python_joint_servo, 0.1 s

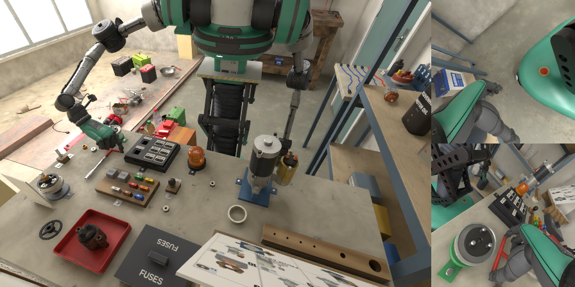R joints 33 69 -51 73 117 -68 -106, 407 -410 864, 9 -1 -100, 3 100 0, 54, tips 15 0 125, 15 95 125, 6 44 65, -10 41 57, -21 41 52. L joints -20 22 -22 50 23 -16 7, 52 312 489, -48 1 -88, -88 1 48, 96, tips 15 12 123, 21 -106 124, 4 -106 125, -13 -107 122, -28 -104 102. Torso joints 363. Base. Camera 878 110 1447, -70 -13 -70, -20 98 1
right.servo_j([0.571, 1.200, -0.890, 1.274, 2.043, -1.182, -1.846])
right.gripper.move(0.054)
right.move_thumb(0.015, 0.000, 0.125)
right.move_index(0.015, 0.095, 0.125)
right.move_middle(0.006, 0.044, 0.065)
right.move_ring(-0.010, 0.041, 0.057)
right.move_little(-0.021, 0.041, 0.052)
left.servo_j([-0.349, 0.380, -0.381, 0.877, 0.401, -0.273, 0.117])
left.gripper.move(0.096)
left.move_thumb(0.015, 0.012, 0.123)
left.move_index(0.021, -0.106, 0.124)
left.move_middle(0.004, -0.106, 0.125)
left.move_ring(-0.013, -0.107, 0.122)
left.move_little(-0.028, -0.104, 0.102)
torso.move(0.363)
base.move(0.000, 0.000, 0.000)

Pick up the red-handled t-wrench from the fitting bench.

right.servo_j([0.570, 1.196, -0.892, 1.269, 2.038, -1.180, -1.847])
right.gripper.move(0.039)
right.move_thumb(0.016, 0.018, 0.126)
right.move_index(0.016, 0.075, 0.126)
right.move_middle(0.006, 0.044, 0.063)
right.move_little(-0.021, 0.041, 0.051)
left.servo_j([-0.350, 0.379, -0.379, 0.880, 0.397, -0.275, 0.118])
